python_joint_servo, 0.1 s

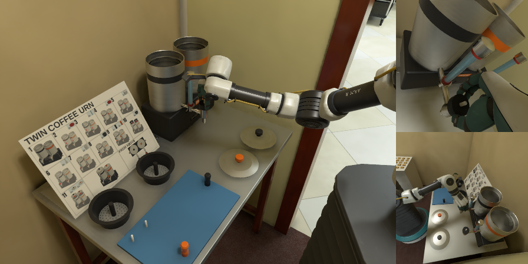R joints 19 39 80 3 -85 64, 454 -591 196, 0 0 -100, 30 -95 0, 32, tips 14 24 124, 24 72 125, 5 71 125, -10 41 61, -21 40 55. Torso joints 449. Base. Camera 419 346 833, 5 -77 -64, -100 -7 1
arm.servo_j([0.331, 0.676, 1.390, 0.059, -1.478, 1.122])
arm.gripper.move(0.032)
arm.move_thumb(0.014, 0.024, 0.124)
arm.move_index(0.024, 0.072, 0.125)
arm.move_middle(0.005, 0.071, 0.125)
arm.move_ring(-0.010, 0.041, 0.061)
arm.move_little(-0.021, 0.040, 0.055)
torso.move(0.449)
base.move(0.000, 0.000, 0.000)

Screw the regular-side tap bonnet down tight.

arm.servo_j([0.471, 0.583, 1.230, -0.114, -1.613, 1.328])
arm.gripper.move(0.017)
arm.move_thumb(0.018, 0.055, 0.113)
arm.move_index(0.022, 0.055, 0.120)
arm.move_middle(0.005, 0.055, 0.119)
arm.move_ring(-0.010, 0.041, 0.059)
arm.move_little(-0.021, 0.040, 0.053)
base.move(0.000, 0.000, -0.001)
